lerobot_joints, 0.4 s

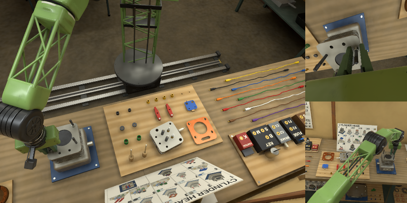R joints 18 71 45 0 64 -35, 1110 -334 148, 0 0 -100, 31 -95 0, 21. Torso joints 852. Base. Camera 1339 -40 864, -53 9 -85, 4 100 9
{"j1.pos": 17.7, "j2.pos": 71.2, "j3.pos": 45.0, "j4.pos": 0.0, "j5.pos": 63.9, "j6.pos": -35.4, "grip.pos": 20, "t1.pos": 852.5, "forward.pos": 0.0, "left.pos": 0.0, "turn_left.pos": 0.0}

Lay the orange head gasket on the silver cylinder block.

{"j1.pos": 17.7, "j2.pos": 70.7, "j3.pos": 45.1, "j4.pos": 0.0, "j5.pos": 64.2, "j6.pos": -35.4, "grip.pos": 20, "t1.pos": 852.7, "forward.pos": 0.1, "left.pos": -0.1, "turn_left.pos": 0.0}
